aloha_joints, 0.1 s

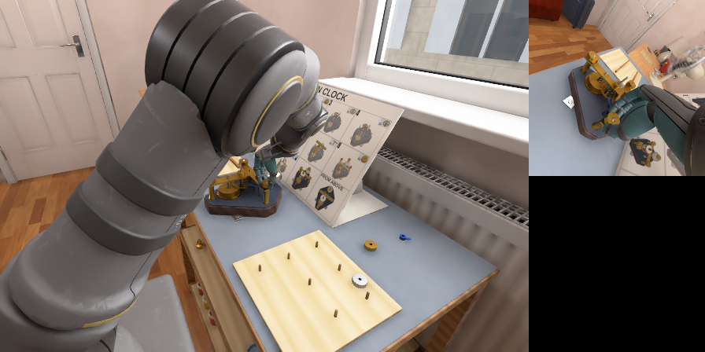R joints 11 36 48 94 10 44 -71, 429 294 90, 0 -1 -100, -5 100 -1, 19, tips 12 23 104, 20 53 105, 5 54 105. Torso joints 450. Base. Camera 158 -196 428, 41 76 -50, 88 -47 1
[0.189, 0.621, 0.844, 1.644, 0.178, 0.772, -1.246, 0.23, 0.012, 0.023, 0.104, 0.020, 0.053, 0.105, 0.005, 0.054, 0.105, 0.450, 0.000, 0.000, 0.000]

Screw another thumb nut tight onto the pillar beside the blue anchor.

[0.045, 0.360, 0.662, 1.901, 0.232, 0.391, -0.715, 0.05, 0.014, 0.034, 0.102, 0.019, 0.049, 0.104, 0.005, 0.050, 0.104, 0.450, 0.000, 0.000, 0.000]
